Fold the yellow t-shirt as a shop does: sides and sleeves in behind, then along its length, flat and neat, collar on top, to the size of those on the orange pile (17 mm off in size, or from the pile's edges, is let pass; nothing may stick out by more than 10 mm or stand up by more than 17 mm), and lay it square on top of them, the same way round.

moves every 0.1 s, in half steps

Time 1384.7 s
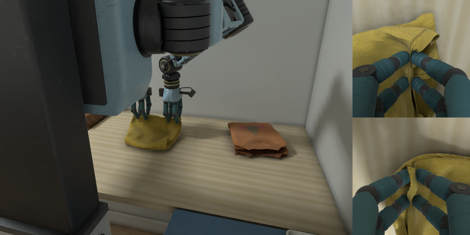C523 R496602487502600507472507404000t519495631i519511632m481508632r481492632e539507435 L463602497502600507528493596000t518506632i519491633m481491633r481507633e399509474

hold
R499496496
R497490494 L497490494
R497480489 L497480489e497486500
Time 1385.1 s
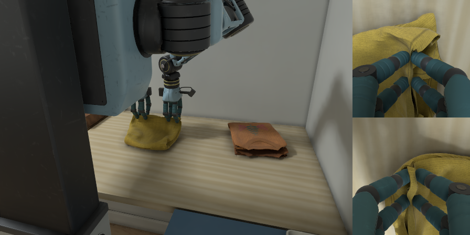C523 R496602487502600507472507404000t519495631i519511632m481508632r481492632e539507435 L463602496502600507528493596000t518506632i519491633m481491633r481507633e398508474

R495470483 L496470482e494478500
R493462476499500501500 L495464477497500500500e490470498
R492456472 L493456470e484470498
R490450465 L492450466
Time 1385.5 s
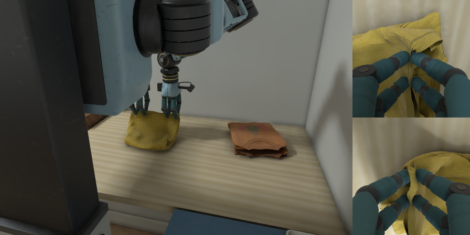C523 R495595483502600506472506404000t519495631i519511632m481508632r481492632e541503433 L462595493502600506528494596000t518506632i519491633m481491633r481507633e396503474

R488446459497500500500 L489444457
R488442453 L488442453497500500500
R485442448496500501500 L485442448496500501500
R485444445496500501500 L484444446
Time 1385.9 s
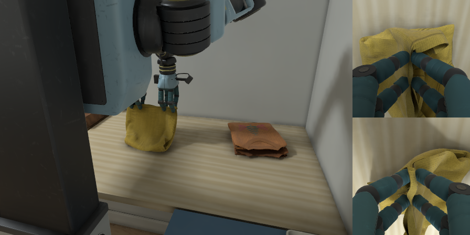C523 R493587477501600505472506404000t519495631i519511632m481508632r481492632e545496430 L460587486502600505528495596000t518506632i519491633m481491633r481507633e392497473

R484450443 L485450445496500501500
R484458446494500500500 L485458448
R486466452 L485468450496500501500
R488474456 L488476456
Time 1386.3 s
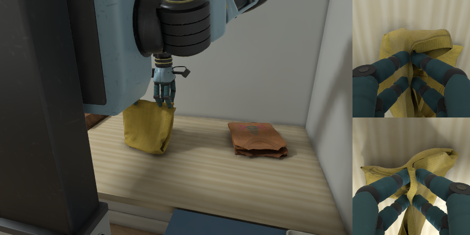C523 R490578467501600503472503404000t519495631i519511632m481508632r481492632e547491427 L457579476501600503528497596000t518506632i519491633m481491633r481507633e387492472

R489482463497500500500 L490482462
R490486467 L492486469499500501500
L493490479
R497494489499500501500
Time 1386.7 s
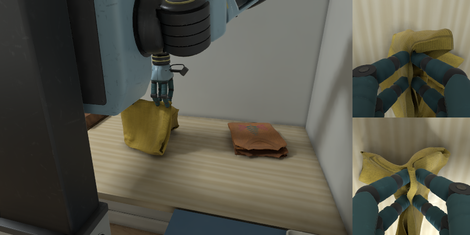C523 R488576462501600502472502404000t519495631i519511632m481508632r481492632e548490425 L456576471501600502528498596000t518506632i519491633m481491633r481507633e386490471

L499498496499500501500
R500500497
hold
hold
hold
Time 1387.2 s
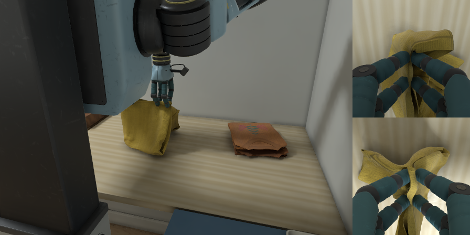C523 R488576462500600502472502404000t519495631i519511632m481508632r481492632e548490425 L456576471500600502528498596000t518506632i519491633m481491633r481507633e386490471

hold
B491500500
B476500500
B461500500
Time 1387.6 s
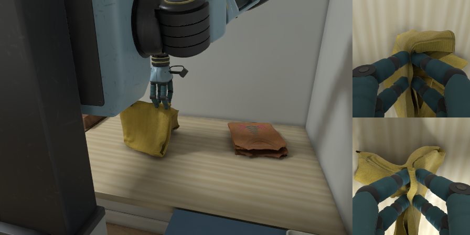C523 R487577457500600501472501404000t519495631i519511632m481508632r481492632e547490421 L455577467500600501528499596000t518506632i519491633m481491633r481507633e385490467

B455500500
B458500500
B470500500
hold
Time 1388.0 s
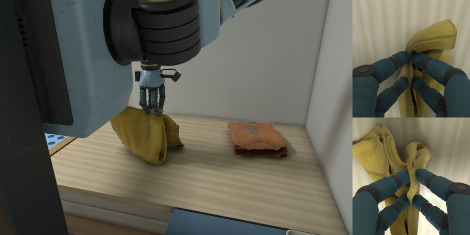C523 R482575439501600503472503404000t519495631i519511632m481508632r481492632e543490405 L450575449500600503528497596000t518506632i519491633m481491633r481507633e380490451

hold
hold
hold
hold
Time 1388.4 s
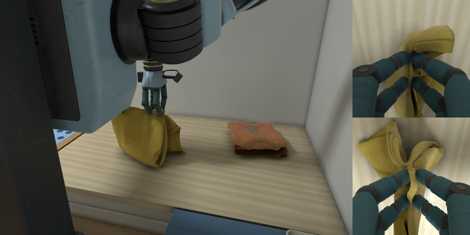C523 R483577443500600501472501404000t519495631i519511632m481508632r481492632e543490405 L451577453500600501528499596000t518506632i519491633m481491633r481507633e381490451

hold
hold
hold
hold
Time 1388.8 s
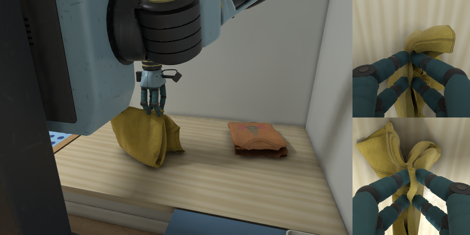C523 R483576442500600502472502404000t519495631i519511632m481508632r481492632e543490405 L450576451500600502528498596000t518506632i519491633m481491633r481507633e380490451

hold
hold
hold
hold
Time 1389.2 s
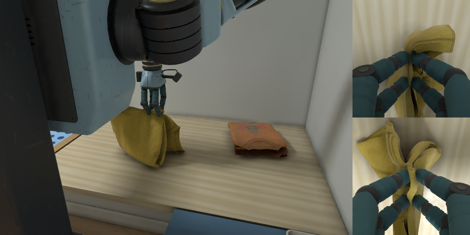C523 R483576441500600502472502404000t519495631i519511632m481508632r481492632e543490405 L450576451500600502528498596000t518506632i519491633m481491633r481507633e380490451

hold
hold
hold
hold
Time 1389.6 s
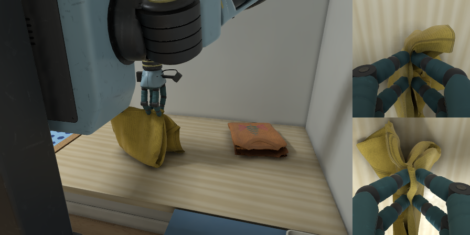C523 R483576442500600502472502404000t519495631i519511632m481508632r481492632e543490405 L450576451500600502528498596000t518506632i519491633m481491633r481507633e380490451

R496500490 L496500490
R495500483 L495502483
R493502476 L493502476
R493504473 L493504473
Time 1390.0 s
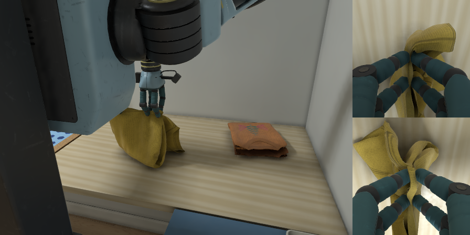C523 R482577440500600502472502404000t519495631i519511632m481508632r481492632e543490405 L450577449500600502528498596000t518506632i519491633m481491633r481507633e380490451

R490506470497500500500 L490506470497500500500
R490508467 L490508467
R489510466 L489510466
R489512463 L489512463
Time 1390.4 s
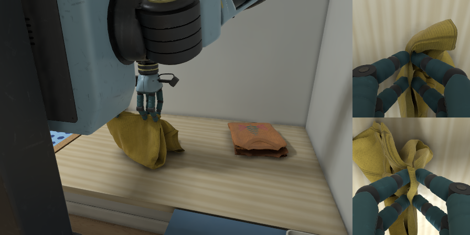C523 R481578435501600501472501404000t519495631i519511632m481508632r481492632e543490405 L448578444500600501528499596000t518506632i519491633m481491633r481507633e379490451

R488516459 L489516460
R488520456 L488520456
R486526455 L488526456
R488532456 L486532455
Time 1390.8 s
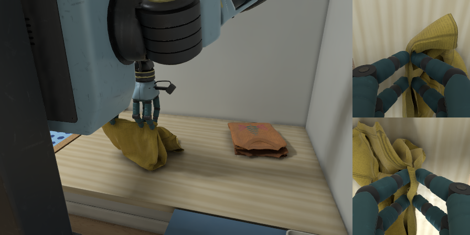C523 R478582427501600501472501404000t519495631i519511632m481508632r481492632e542491406 L446582436500600501528499596000t518506632i519491633m481491633r481507633e380491451

R488538453 L488538453
R488542453500500500500 L488542453501500499500
R488544453503500500500e481516518 L488544453e527516505
R486544455 L486544455
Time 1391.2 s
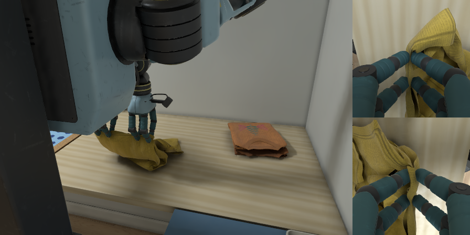C523 R476590419501600502472502404000t519495631i519511632m481508632r481492632e540494409 L444590429501600501528499596000t518506632i519491633m481491633r481507633e383494452

R489546457 L486544457503500500500
R489546460501500499500 L489544460
R489544463 L492544463
R490540465 L490542465
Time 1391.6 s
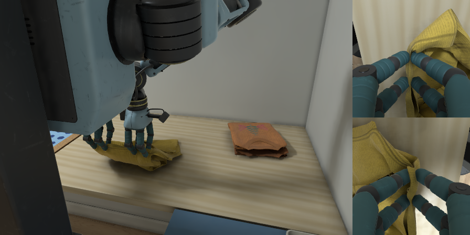C523 R474598413501600502472503404000t519495631i519511632m481508632r481492632e537498412 L442597422500600503528497596000t518506632i519491633m481491633r481507633e388498453

R492536469 L490538467501500499500
R492534469501500501500 L490534470
R493530473 L493530473
R493526476 L493526476
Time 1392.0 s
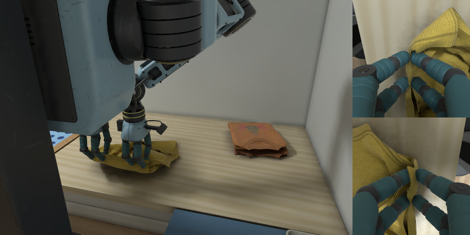C523 R473603409501600503472503404000t519495631i519511632m481508632r481492632e534504414 L440603418501600503528497596000t518506632i519491633m481491633r481507633e391503454

R495524477 L495524477
R495522480e483516508 L493520482
R496520482e484514507 L495518483
R494516486e487512507 L496516484e513510499
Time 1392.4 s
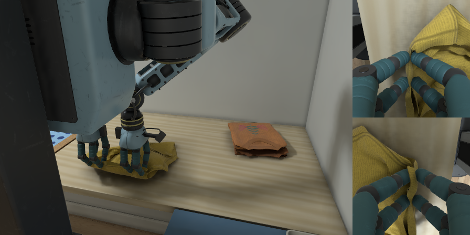C523 R472607405501600503472503404000t519495631i519511632m481508632r481492632e532507416 L439607415501600503528497596000t518506632i519491633m481491633r481507633e393507454

R497510489e494512503 L497510489e510506499
hold
hold
hold
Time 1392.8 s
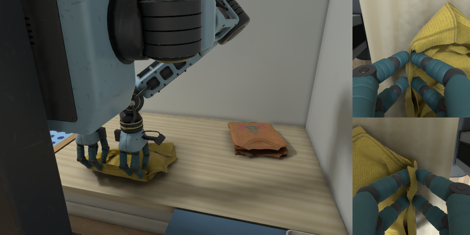C523 R472608404501600503472503404000t519495631i519511632m481508632r481492632e531508416 L439608414501600503528497596000t518506632i519491633m481491633r481507633e394508454

L499500499
hold
R499500499501500499500
hold
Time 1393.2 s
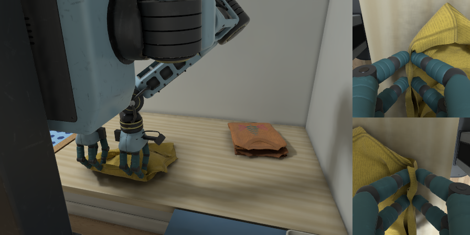C523 R472608404501600503472504404000t519495631i519511632m481508632r481492632e531508416 L439608414501600503528497596000t518506632i519491633m481491633r481507633e394508454

hold
hold
R499506493 L499508493
R497514489 L497514489
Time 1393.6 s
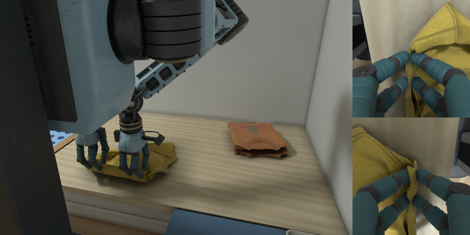C523 R472609404501600504472504404000t519495631i519511632m481508632r481492632e531509416 L439608414501600503528497596000t518506632i519491633m481491633r481507633e394508454

R496520484 L496520484
R496522484 L496522484
R497518486 L496520487
R497514489t500530479m500457465r500543464 L497514489i500545462m500546461r500456461
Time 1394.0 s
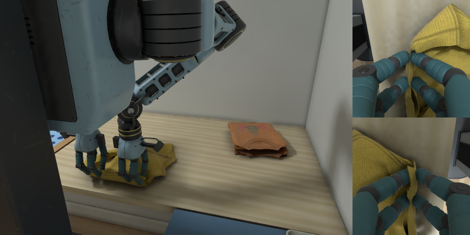C523 R471612402501600504472504404000t519495631i519511632m481508632r481492632e530513417 L438612411501600503528497596000t518506632i519491633m481491633r481507633e396512454

R499510490t500520487i500465476m500467477r500533476 L497508491t500478485i500535475m500536474r500466474
R499506493t500500496i500489492m500492493r500509492 L499504493t500498495i500510492m500510491r500492491
R499502493t500485500i500508498m500511499r500489498 L497502494t500514499i500490498m500490498r500512498
R497500494t500483501i500512499m500515500r500486499 L497500494t500516500i500485500m500486499r500515499
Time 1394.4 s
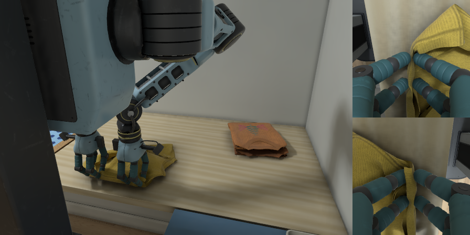C523 R471614401501600504472504404009t519487630i519512630m481512630r481488630e529514417 L438613410501600503528497596008t518513630i519489630m481488630r481511630e396513454

R499498493t500483501i500515501m500516501r500485500 L497500491t500515501i500483501m500484500r500517500
R499498493t500493501i500508501m500508501r500492501 Lt500506500i500491500m500492500r500509500
R497498491t500499500i500502500m500502500r500497500 L497498491t500501500i500498500m500498500r500502500
Ri500498500m500498500r500501500 Lt500499500
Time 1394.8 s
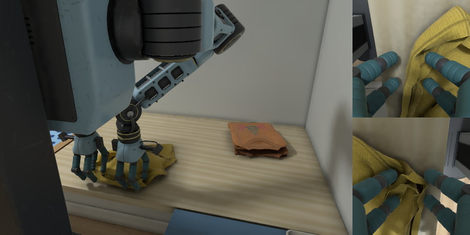C523 R471613400501600504472504404030t519477631i519523631m481523631r481477631e529514417 L438613409501600503528497596030t518523631i519477631m481477631r481523631e396514454

R497498494t500507498i500490497m500489497r500510497 L499496493
R499494496t500511496i500483494m500482494r500517494 L499494496
R499490496t500510497i500485495r500515495 L499490496
R499484496t500504500i500493499m500493499r500507499 L499486496
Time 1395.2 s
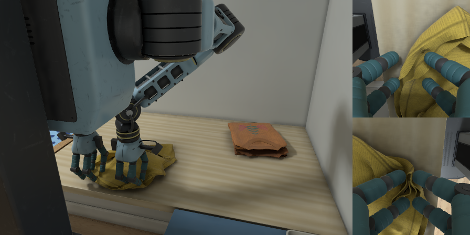C523 R470612399501600504472504404005t519487628i519508626m481507626r481492626e529514417 L438612409501600503528497596028t518523631i519478631m481478631r481522631e396513454

R499478496497500500500t500500501i500501502m500501502r500499502 L497478494
R499470496496500501500t500499502m500503503r500497503 L499470496499500501500e497472503
R500464497t500499501i500503502m500503502r500497502e510468499 L501462499
R501458501i500503502m500503502r500497502e510462496 L501458501e501474501
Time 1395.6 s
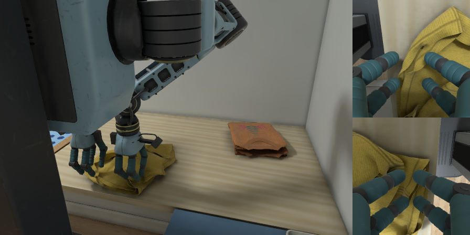C523 R470607399501600502472502404008t519486630i519510629m481510629r481489629e530511416 L438607408501600502528498596028t518523631i519478631m481478631r481522631e396510454

R503454506497500500500t500492501i500512502m500512502r500488502 L503456506496500501500e482460501
R501456510496500501500i500512502r500489502 L501456510
R500470508 L503468509
hold
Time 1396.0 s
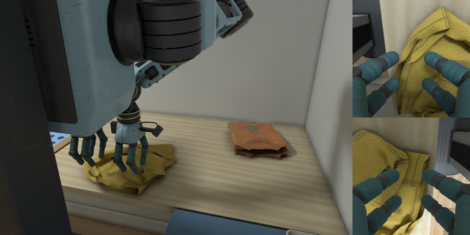C523 R471600400500600500472500404026t519479631i519521631m481521631r481479631e533505415 L438600410500600501528499596028t518523631i519478631m481478631r481522631e393504454

R500496500 L500496500
hold
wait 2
R501500501500496500500t500504500i500495500m500495500r500505500 L506498506500504500500i500501500m500501500
R506500503500490500500 L513494513500508500500t500496499i500507498m500507498r500493498
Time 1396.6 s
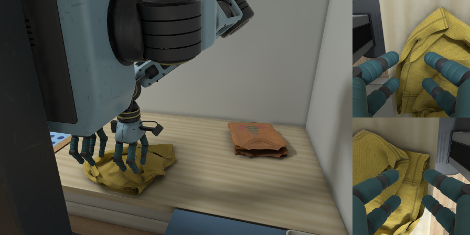C523 R471600401500600500472500404026t519479631i519521631m481521631r481479631e533504415 L438600410500600500528500596028t518523631i519478631m481478631r481522631e392503454

R507498504500486500500t500501500i500499500m500499500r500502500 L520492520500512500500t500500501i500501500m500501500r500499500
R508498506501486499500t500507498i500489496m500488496r500512496 L522492523500514500500t500495499i500508498m500508498r500492498
R508500506501484499500t499500500i500499500m500499500r500501500e497484500 L525492526500516500500t500500501i500497501m500498501r500502501
R508500506500482500500t500506498i500490497m500490497r500510497 L525492529500516500500i500497501
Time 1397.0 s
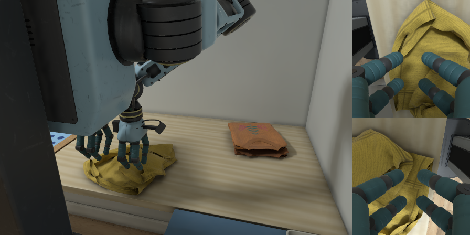C523 R472600402500600500480500402013t519485630i519514629m481513629r481487630e534503414 L442599414500600500536500593020t518519631i519483630m481483630r481517630e393501454

R510500507500480500500t500498502i500503502m500504502r500496502 L528492531500518500500
R513500507500478500500t500499501 L532492533500520500500t500501500
R513500507500476500500 L538492536500522500500
R514500509500474500500t500499500 L541492539501526499500
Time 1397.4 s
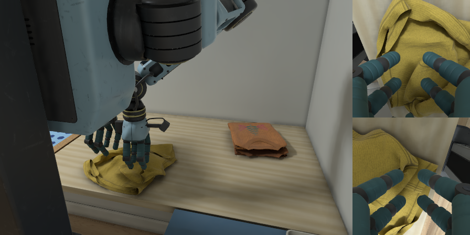C523 R474600403500600500493500400016t518484631i519516631m481516631r481484631e535500414 L447598420500600500546501589025t518521631i519479631m481480631r481520631e394500453

R514500509500472500500 L545492543501528499500
R517500509500470500500r500499500 L549492544501530499500
R517500509500466500500e517494489 L553494546500530500500
R518500507501464499500e526504486 L556498546500532500500
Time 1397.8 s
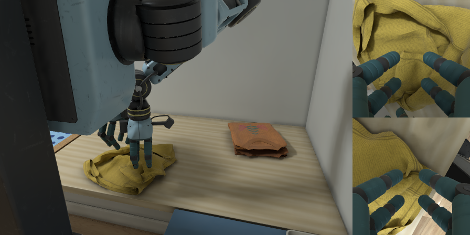C523 R477600405500600500511500401018t518483631i519517631m481517631r481483631e536498412 L456597428500600500561500579026t518521631i519479631m481480631r481520631e398500453

R518502504501464499500e531518483 L562500549500534500500
R520502503503464500500e536520479 L566500547500534500500
R521502502501462501500e540520475 L570500549500536500500
R523502500503462503500e541518471 L573502546500536500500
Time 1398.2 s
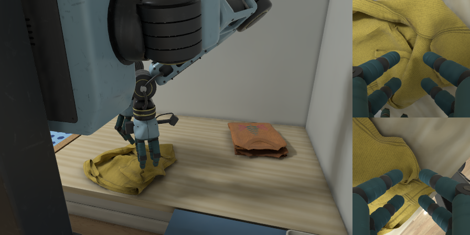C523 R481601406500600501533501406018t518483631i519517631m481517631r481483631e542501409 L467597436499600499576502565026t518521631i519479631m481480631r481520631e404503452

R524504499504462501500e541524468 L572504545500534500500
R523506497504464501500e539524468 L570506543500534500500
R521506499503466500500e539524468 L566508539500532500500
R518506499503468500500e536526468 L560508536501532501500
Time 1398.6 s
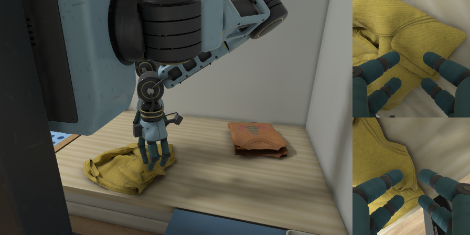C523 R485602406498600502553503415018t518483631i519517631m481517631r481483631e549505403 L480598444497600498588503548026t518521631i519479631m481480631r481520631e413508449

R516506499501470501500e529526469 L555510530500530500500
R511508497504470501500e530524471 L546508527503528500500
R509508497503474503500e523522475 L539510523501524499500
R506508497504476501500 L532510519501522499500
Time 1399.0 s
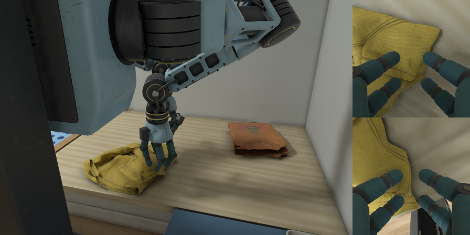C523 R488603406497600504567505426018t518483631i519517631m481517631r481483631e554509398 L489600449496600499595504532026t518521631i519479631m481480631r481520631e421513445

R503510497503480503500 L527516516500520500500
R501514496503480503500e514520480 L522522514501518501500
R500516497504482504500e514528478 L518528510501516501500
R500518497504484504500e516530476 L515532507501516501500
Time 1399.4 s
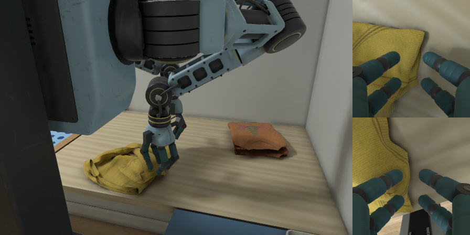C523 R488605406495600504575507434018t518483631i519517631m481517631r481483631e556512395 L493602452496600499597505523026t518521631i519479631m481480631r481520631e427518441

R499518496504488504500e510526482 L514534506500514500500
R499516496503488503500e509524483 L510532507500512500500
R499512496e507512490 L504522504
hold
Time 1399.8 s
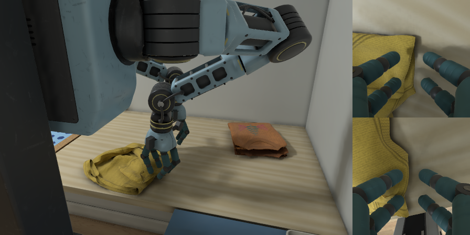C523 R488608405492600506580510441018t518483631i519517631m481517631r481483631e558516392 L496609453495600499599506514026t518521631i519479631m481480631r481520631e431523437

hold
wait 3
R497498500
R496498501 L496498499
hold
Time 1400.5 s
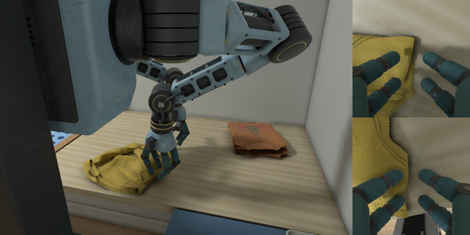C523 R488609405492599506580510441018t518483631i519517631m481517631r481483631e558516392 L496609453495600499599505514026t518521631i519479631m481480631r481520631e431524437

hold
hold
hold
R497502500 L496500499
R496506504501500501500e504516490 L493504499
